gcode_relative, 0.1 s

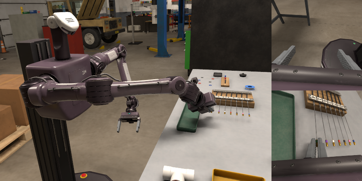R 732 126 893, 39 70 -60, 88 -8 47, 5. L 264 230 654, 15 -87 -47, -99 -12 -10, 110. Camera 755 -873 1343, -34 88 -34, 94 34 -5

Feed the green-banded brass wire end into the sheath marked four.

T1 G91 G1 X-0.2 Y0.5 Z-0.1 A-0.1 B-0.2 C-0.1 S0.3
